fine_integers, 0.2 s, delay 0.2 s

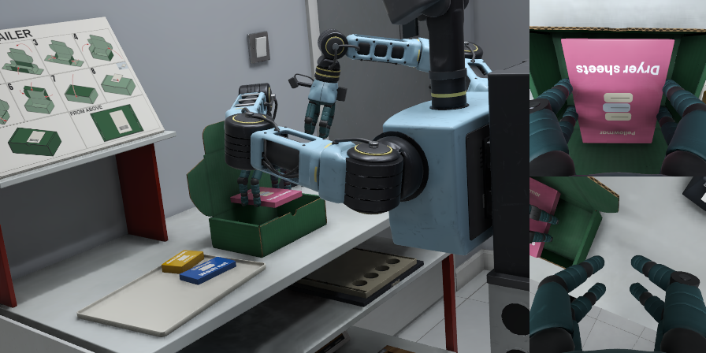R 525 -223 1052, 24 11 -96, 43 -90 0, 28, tips 19 -22 131, 19 22 131, -19 22 131, -19 -23 131. L 529 -19 954, -2 1 -100, 0 100 1, 93, tips 19 54 131, 19 -55 132, -19 -55 132, -19 55 132. Base. Camera -554 1180 1412, 65 -72 -25, -76 -65 -11
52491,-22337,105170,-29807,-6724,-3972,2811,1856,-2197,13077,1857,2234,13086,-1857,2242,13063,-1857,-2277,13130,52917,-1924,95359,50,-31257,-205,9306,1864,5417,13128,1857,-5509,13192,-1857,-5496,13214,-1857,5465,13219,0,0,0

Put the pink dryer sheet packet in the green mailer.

52507,-22120,105207,-29816,-6734,-3957,2899,1856,-2216,13081,1857,2295,13108,-1857,2318,13106,-1857,-2266,13136,53270,-1854,88209,4,-31373,-128,7815,1861,4079,13274,1857,-3454,13401,-1857,-3459,13420,-1857,3624,13408,-4,-3,-2
